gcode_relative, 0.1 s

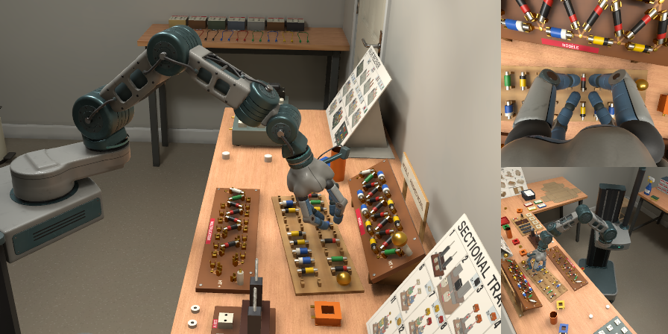R 453 -553 89, 29 -32 -90, -96 -7 -28, 28, tips 0 -24 157, 24 0 158, 0 24 157, -24 0 157. Base. Camera -587 -1161 794, 70 57 -44, 64 -77 1

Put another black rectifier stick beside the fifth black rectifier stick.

G91 G1 X2.1 Y-2.3 Z-9.0 A0.2 B-0.3 C-0.4 S28.7
